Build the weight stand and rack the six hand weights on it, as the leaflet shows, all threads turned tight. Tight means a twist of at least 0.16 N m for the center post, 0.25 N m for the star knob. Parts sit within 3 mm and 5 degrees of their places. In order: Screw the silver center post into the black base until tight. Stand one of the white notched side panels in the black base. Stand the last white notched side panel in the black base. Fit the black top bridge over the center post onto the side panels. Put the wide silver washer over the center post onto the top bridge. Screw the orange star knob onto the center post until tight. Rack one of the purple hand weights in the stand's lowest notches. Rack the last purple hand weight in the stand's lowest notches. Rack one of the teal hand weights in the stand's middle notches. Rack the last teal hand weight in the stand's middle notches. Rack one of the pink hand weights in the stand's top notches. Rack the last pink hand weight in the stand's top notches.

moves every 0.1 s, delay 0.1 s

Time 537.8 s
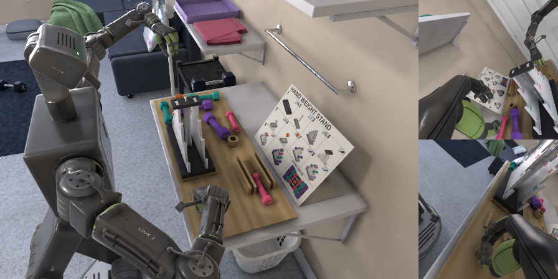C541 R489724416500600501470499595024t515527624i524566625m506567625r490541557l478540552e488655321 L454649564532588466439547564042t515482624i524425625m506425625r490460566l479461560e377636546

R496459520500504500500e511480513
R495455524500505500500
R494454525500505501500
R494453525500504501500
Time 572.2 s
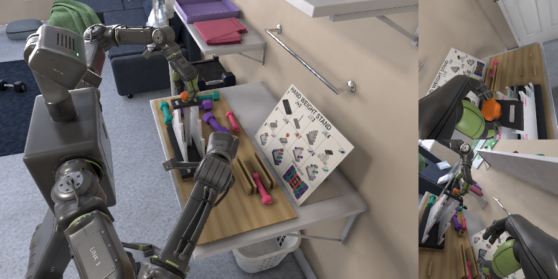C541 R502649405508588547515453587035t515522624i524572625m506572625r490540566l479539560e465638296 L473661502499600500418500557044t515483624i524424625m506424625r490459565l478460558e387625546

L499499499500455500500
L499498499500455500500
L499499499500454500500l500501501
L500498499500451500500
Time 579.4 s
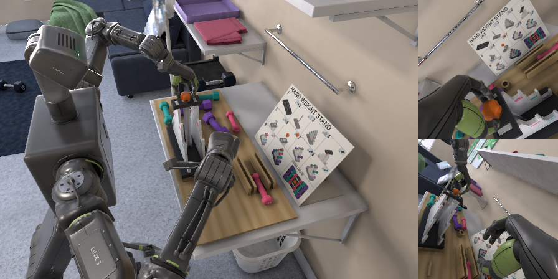C541 R502649406508588547515453587035t515522624i524572625m506572625r490540566l479539560e464638296 L474661501499600500402499482034t516478624i524429625m507429625r490459558l479460553e390620545

L498500500499546500500
L498499500499545500500
L498499500500547500500r499499499l500499499
L498499500500549500500e522503501
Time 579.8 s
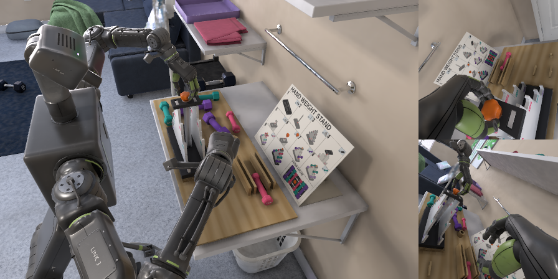C541 R502649405508588547515453587035t515522624i524572625m506572625r490540566l479539560e464638296 L474661501499600500412499548034t515478624i524430625m507429625r490458557l478459552e387626546

L498499500499551500500
L499499500499553500500
L499499500500553500500e544491492
L499499500500553500500
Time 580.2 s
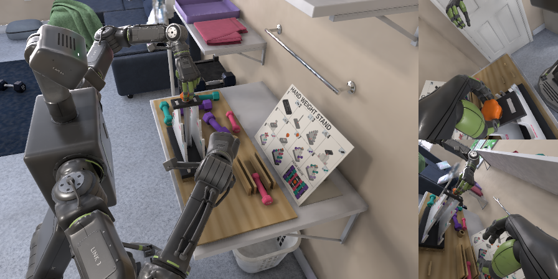C541 R502649405508588547515453587035t515522624i524572625m506572625r490540566l479539560e464638296 L474661502500600500471500596034t515478624i524430625m507429625r490458556l478458551e400626546

L499499500500553500500e546493486
L499499500500554500500t500487498i499507499m500508498r500499500e546490482
L499499500501551500500t500494499i499503499m500504499
L499499500501546500500t500501500i500499500m500499500r500501500e532493483
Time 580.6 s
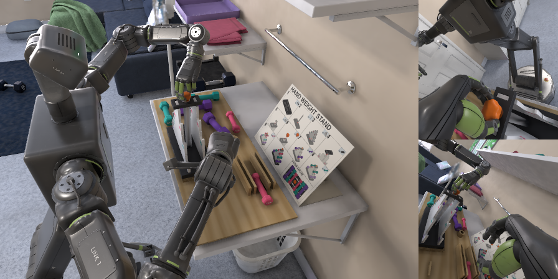C541 R502649405508588547515453587035t515522624i524572625m506572625r490540566l479539560e464637296 L474661502500600500550500587034t515478624i524430625m507429625r490458556l478458551e419622540

L499499500500531500500t500502500i500497500m500497500r500501500e519486486
L499499500500493500500t500504500i500496500m500495500
L498499501500461500500t499504500i500496500e475498512
L497500502500448500500t500503500i500497500m500497500
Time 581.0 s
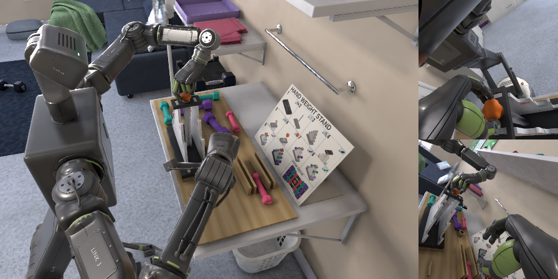C541 R502649405508588547515453587035t515522624i524572625m506572625r490540566l479539560e464637296 L474661501500600500576500564040t515481624i524427625m507426626r490458556l478458551e426619536

L497499501500446500500t500501500i500498500r500502503l500501501e458504517
L498499500500446499500r500501506l501502505
L499499500500446499500r500501505l500501504
L499499499499446499500r500500503l500500504e453509510
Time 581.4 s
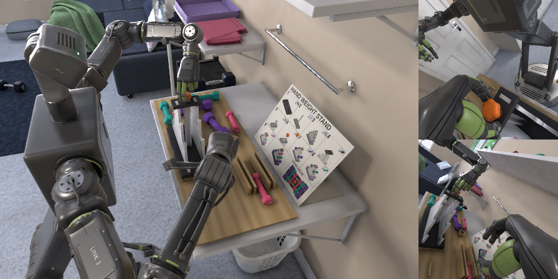C541 R502649406508588547515453587035t515522624i524572625m506572625r490540566l479539560e464637296 L474661502499600501507499600045t515484624i524424625m507423626r490460559l478459553e408620543

L499499499499447499500r500500502l501501504
L498499499500450500500r500500502
L498499499500453500500r500500502l501501503
L499498499500454499500r500500502e482500499
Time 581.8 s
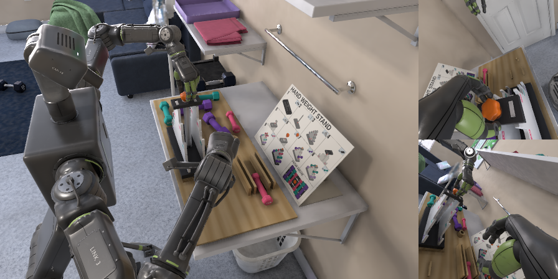C541 R502649405508588547515453587035t515522624i524572625m506572625r490540566l479539560e464637296 L473661502499600500434499575045t515484624i524423625m507423626r490460563l479461558e390625546

L500499498499455500500r500500502
L499499498499455500500r500500502
L499499499500455500500
L499498500500455500500
